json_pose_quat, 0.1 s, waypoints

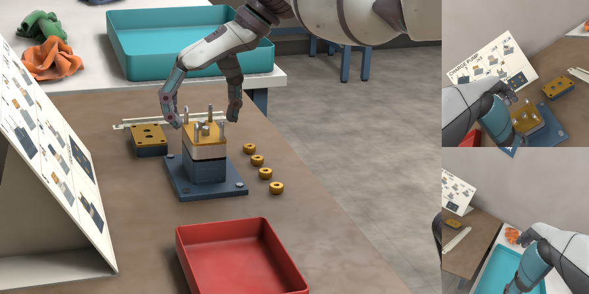R 545 -429 445, 0 0 -100, 100 0 0, 119, tips 21 -14 152, 30 130 154, 6 130 155. L 706 161 124, 2 0 -100, -99 -12 -2, 80, tips 22 -8 154, 33 -108 155, 9 -108 155. Camera 837 1342 585, -12 -91 -40, -99 13 1
{"right": {"position": [0.545, -0.429, 0.445], "rotation": [0.001, 0.707, 0.707, 0.001], "gripper": 0.119, "thumb": [0.021, -0.014, 0.152], "index": [0.030, 0.130, 0.154], "middle": [0.006, 0.130, 0.155]}, "left": {"position": [0.706, 0.161, 0.124], "rotation": [0.006, -0.748, 0.663, -0.011], "gripper": 0.080, "thumb": [0.022, -0.008, 0.154], "index": [0.033, -0.108, 0.155], "middle": [0.009, -0.108, 0.155]}}

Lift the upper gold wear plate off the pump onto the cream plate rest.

{"right": {"position": [0.544, -0.429, 0.444], "rotation": [0.000, 0.707, 0.707, 0.000]}, "left": {"position": [0.705, 0.161, 0.100], "gripper": 0.078, "thumb": [0.022, -0.009, 0.154], "middle": [0.009, -0.106, 0.155]}}
